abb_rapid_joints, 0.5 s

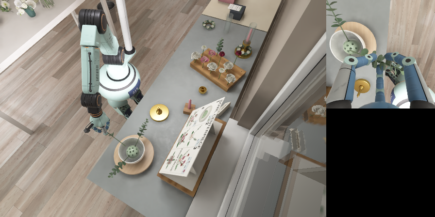R joints 64 13 116 3 37 142, 193 -424 233, 4 -20 -98, -89 45 -13, 25, tips 0 -18 145, 17 10 146, -21 9 146. Torso joints 303. Base. Camera 760 -616 1236, -30 40 -87, 87 49 -7
MoveAbsJ [63.9,13.3,115.8,3.3,37.0,141.6], vmax, fine, tool0;
g_MoveTo 24.7;
Set_thumb [0.0,-18.4,145.0];
Set_index [17.1,10.5,146.5];
Set_middle [-20.6,9.0,145.9];
Set_torso [303.4];
Set_base [0.0,0.0,0.0];

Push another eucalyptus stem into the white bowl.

MoveAbsJ [64.3,13.9,116.9,3.6,35.3,141.3], vmax, fine, tool0;
g_MoveTo 9.3;
Set_thumb [-1.0,-15.4,143.9];
Set_index [12.2,9.7,144.6];
Set_middle [-10.7,4.0,141.8];
